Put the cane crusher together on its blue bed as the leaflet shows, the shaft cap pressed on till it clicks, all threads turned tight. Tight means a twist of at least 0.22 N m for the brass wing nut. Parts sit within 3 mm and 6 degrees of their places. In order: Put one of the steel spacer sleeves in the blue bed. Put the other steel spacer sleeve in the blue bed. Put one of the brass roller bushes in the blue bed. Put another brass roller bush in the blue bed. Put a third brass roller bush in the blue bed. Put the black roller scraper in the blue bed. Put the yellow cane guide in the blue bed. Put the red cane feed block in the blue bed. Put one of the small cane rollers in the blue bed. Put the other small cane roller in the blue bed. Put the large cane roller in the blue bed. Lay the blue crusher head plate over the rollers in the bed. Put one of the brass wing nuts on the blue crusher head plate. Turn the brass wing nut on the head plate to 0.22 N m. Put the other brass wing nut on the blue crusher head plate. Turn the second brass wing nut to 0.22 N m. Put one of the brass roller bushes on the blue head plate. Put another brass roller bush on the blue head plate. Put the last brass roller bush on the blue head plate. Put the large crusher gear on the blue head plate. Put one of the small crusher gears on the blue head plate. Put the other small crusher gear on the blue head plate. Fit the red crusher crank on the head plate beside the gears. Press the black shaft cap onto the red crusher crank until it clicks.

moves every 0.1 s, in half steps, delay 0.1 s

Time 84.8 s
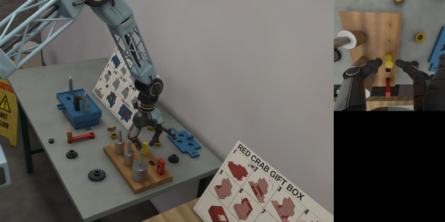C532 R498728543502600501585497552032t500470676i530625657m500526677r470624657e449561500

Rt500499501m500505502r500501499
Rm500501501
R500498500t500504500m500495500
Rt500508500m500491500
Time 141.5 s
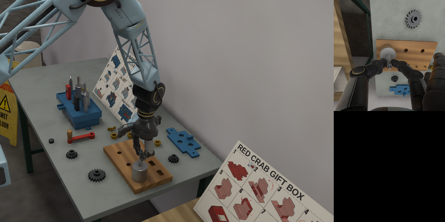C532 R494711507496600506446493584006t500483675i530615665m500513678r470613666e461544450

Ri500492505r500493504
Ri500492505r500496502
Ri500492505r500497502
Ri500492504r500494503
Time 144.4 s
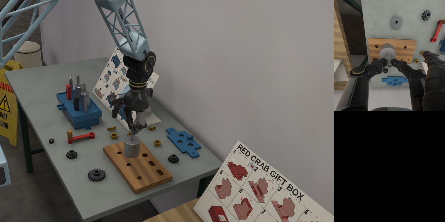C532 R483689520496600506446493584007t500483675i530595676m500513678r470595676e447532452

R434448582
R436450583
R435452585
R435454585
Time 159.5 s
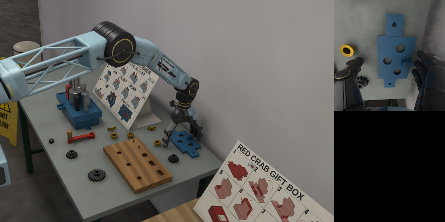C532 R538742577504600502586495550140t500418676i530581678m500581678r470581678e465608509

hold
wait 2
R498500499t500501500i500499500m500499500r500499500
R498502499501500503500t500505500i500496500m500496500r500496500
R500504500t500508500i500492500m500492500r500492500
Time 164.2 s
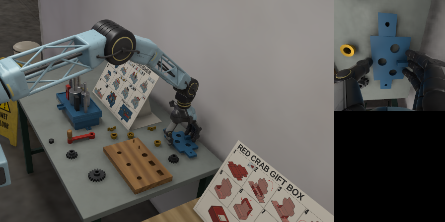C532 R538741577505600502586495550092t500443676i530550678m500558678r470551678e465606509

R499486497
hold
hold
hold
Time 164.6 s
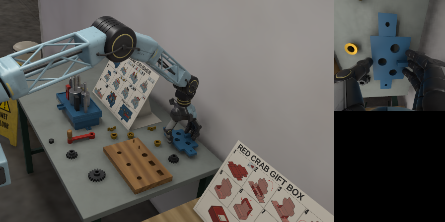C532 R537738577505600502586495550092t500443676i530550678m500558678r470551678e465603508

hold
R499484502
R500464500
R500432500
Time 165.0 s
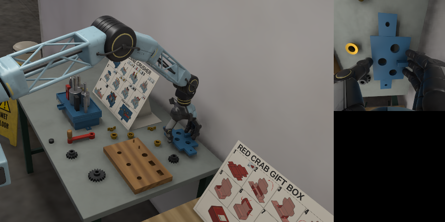C532 R537737577505600502586495550092t500443676i530550678m500558678r470551678e465603508

R498408499
R496388500
R492384502
R488382505
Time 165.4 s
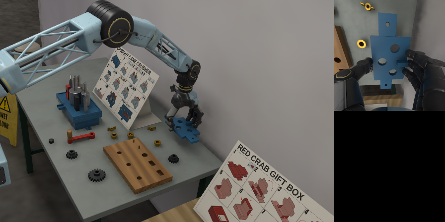C532 R537718577505600503586494550092t500443676i530550678m500559678r470551678e463591506

R483382506500500500500
R476382507
R469384510
R458390513
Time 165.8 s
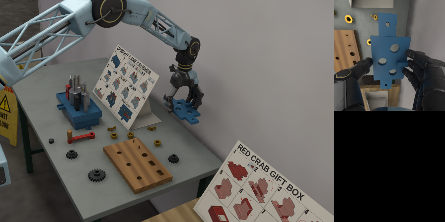C532 R533695578506600503586494550092t500443676i530550678m500559678r470551678e457575503

R449396518500498500500
R437402522
R432408524
R420420529
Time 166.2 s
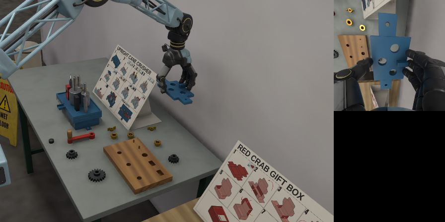C532 R522674582506600503586493551092t500443676i530550678m500559678r470551678e448561500

R412430531
R404442534
R399454533500498500500
R396468536
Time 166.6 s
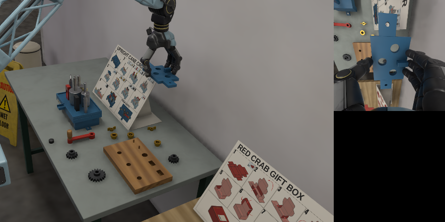C532 R504661588506600503586493551092t500443676i530550678m500559678r470551678e436549500

R393476537
R392486539
R390496538
R390504538
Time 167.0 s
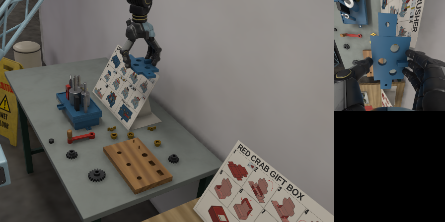C532 R482658596506600504585493552092t500443676i530550678m500559678r470551678e425542501

R391510536500498500500
R393516537
R396520536
R396526536
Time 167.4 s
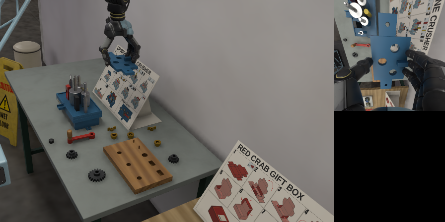C532 R459661604507600504585493552092t500443676i530550678m500559678r470551678e415540505

R396530536
R397534534502498501500e463510525
R398538535e465514526
R401544534e462518532
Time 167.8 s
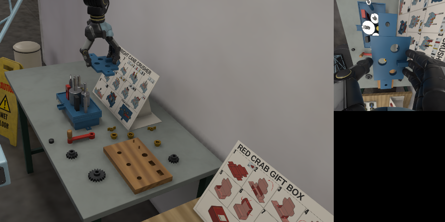C532 R438668611506600504585492553092t500443676i530550678m500559678r470551678e406541510

R402546533e460520535
R414546528501498498500e464522533
R428542522e469522531
R450536516
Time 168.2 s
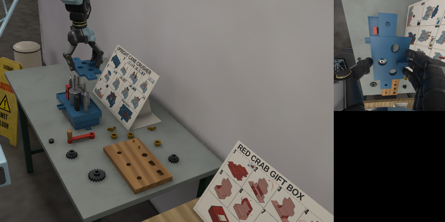C532 R419678617507600504584492553092t500443676i530550678m500559678r470551678e398546517

R468526512
R486514504
R496502500
hold
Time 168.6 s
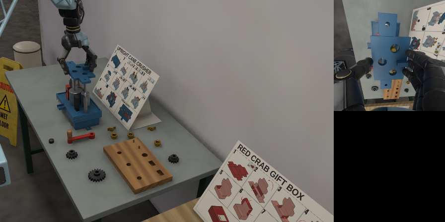C532 R413684619507600504584492554092t500443676i530550678m500559678r470551678e395549521

hold
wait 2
R500500500
R500508500500502500500
R500524500
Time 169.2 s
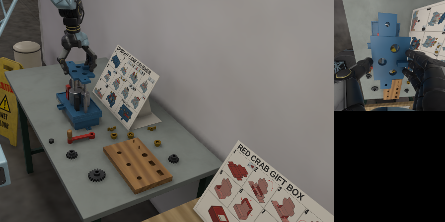C532 R413684619507600504584492554092t500443676i530550678m500559678r470551678e395549521

R500540500
R501548498
R501546498
R501526498
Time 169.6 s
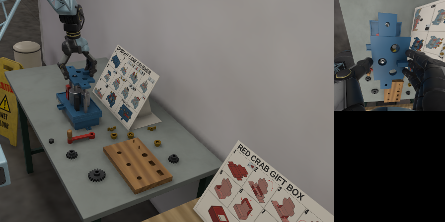C532 R413691619507600504585492553092t500443676i530550678m500559678r470551678e395553524

hold
hold
hold
hold
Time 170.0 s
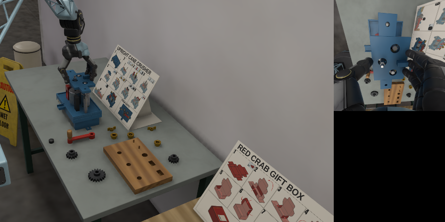C532 R413695619507600504585492553092t500443676i530550678m500559678r470551678e395555526

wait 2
R498498499
R498500499
R500504500
R500506500
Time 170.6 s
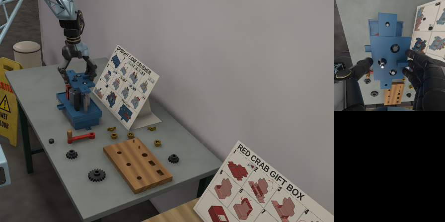C532 R413696619507600504585492553092t500443676i530550678m500559678r470551678e395555526

R500508500
R500508500
R501508498
R501508498
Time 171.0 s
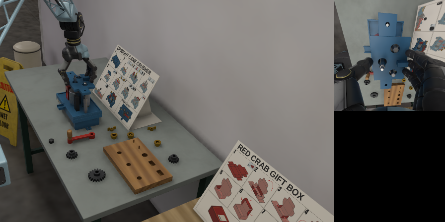C532 R413698620507600504585492553092t500443676i530550678m500559678r470551678e395556527

R499508497
R499506497
R501506498
R500506500
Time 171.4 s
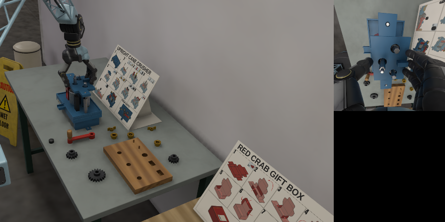C532 R413700619507600504584492553092t500443676i530550678m500559678r470551678e395557528

R500508500
R500508500
R501506498
R501506498
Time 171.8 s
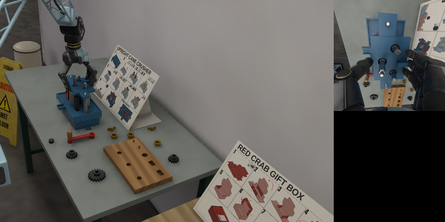C532 R413703620507600504585492553092t500443676i530550678m500559678r470551678e395559529

R499506497
R498506499
hold
hold
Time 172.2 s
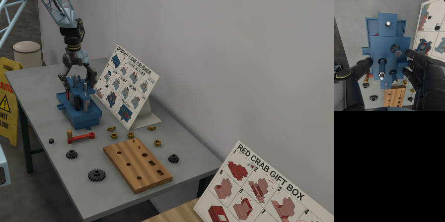C532 R413705620507600504584492553092t500443676i530550678m500559678r470551678e396560529

hold
R501496498
hold
hold
R501496498
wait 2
Rt500514500i500494500m500488500r500494500
Rt500499500i500499500m500500501r500499500
Ri500501500m500501500r500501500
R499498497
Rt500499500i500502500m500500499r500502500
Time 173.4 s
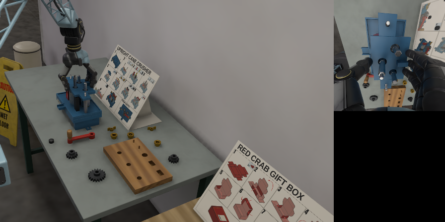C532 R413704619507600504585492553095t500442676i530550678m500560679r470551678e396560529

R501500498i500502500m500501500r500502500
R500498500t500495500i500506500m500504500r500506500
R500494500t500492500i500512500m500509500r500511500
R500488500t500490500i500514500m500511500r500514500
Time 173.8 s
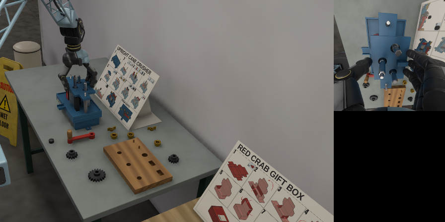C532 R413704619507600504585492553099t500440676i530553678m500562678r470553678e396559529

R501480498t500492500i500511500m500508500
R501472498m500503500
R500466500m500499500
R500462500m500497500
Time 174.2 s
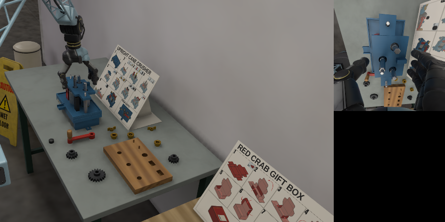C532 R413701619507600504585492553117t500431676i530566679m500572678r470566678e395557528

R500462500
R501474498m500497500
hold
hold
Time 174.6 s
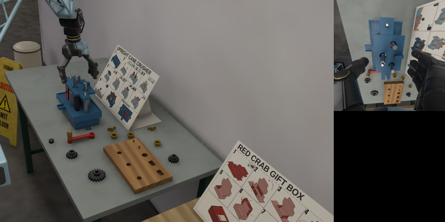C532 R413693619507600505584492553115t500431676i530567678m500569678r470567678e395554525

hold
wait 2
Rt500498500i500504500m500501500r500504500
Rt500493502i500517498m500506501r500519498
Rt500485502i500533493m500514501r500538491
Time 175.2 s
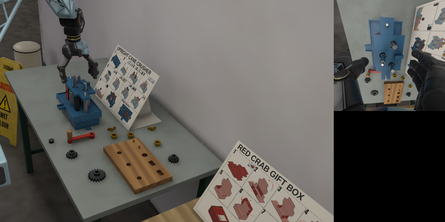C532 R413694619507600504585492553115t500430676i530568679m500568678r470568678e395554525

Rt500482501i500547483m500518500r500545485
Rt500484499i500540482m500516499r500534485
Rt500490498i500526484r500520488
Rr500512491
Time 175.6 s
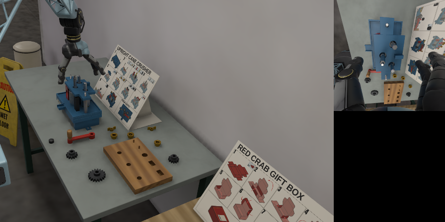C532 R413694619507600504585492553151t500413677i530614665m500587679r470613666e395554525

Ri500503497
hold
R501488498500496500500t500503500m500496500
R502468496500492500500t500507500m500493500
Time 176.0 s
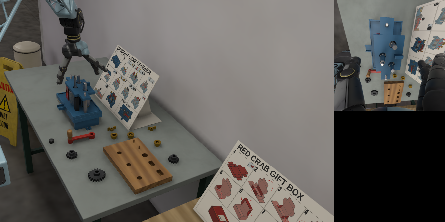C532 R413694619507600504585492553152t500408676i530620661m500591678r470624657e395554525

R511450492501476498500t500510500m500490500
R522442485501452498500t500510500m500490500
R532450479500434500500t500509499m500490499
R536468476499430502500t500508499m500489499
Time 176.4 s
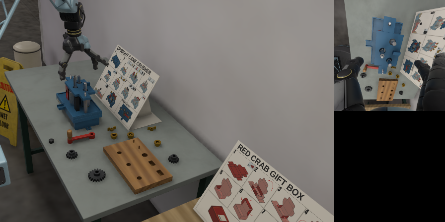C532 R415685618507600506573491567139t500418677i530621660m500580678r470625657e398549520

R536484476497428501500t500507500m500489500
R535492478498428499500t500506500m500489500
R535498478500430500500t500507500m500489500
R536504476500430500500t500507499m500489500
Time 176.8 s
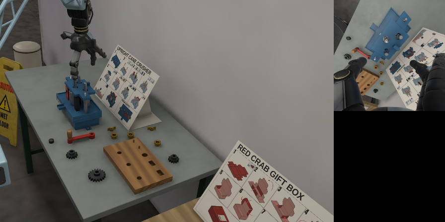C532 R423681613503600508530491595118t500426676i530621660m500567678r470625657e409545513

R535508478499428502500t500508499m500489500
R535510478499428502500t500508499m500488500e574518474
R536514476500430500500t500508500m500488500
R536516476500430500500t500509500m500488500
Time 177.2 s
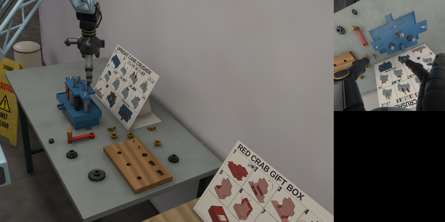C532 R429682609499600509480491598096t500435676i530621660m500554678r470625657e423547508

R533518477499428502500t500510500m500488500
R535520478499428502500t500510500m500495500
R537524479500430500500t500509500m500495500
R534524480500430500500t500510500
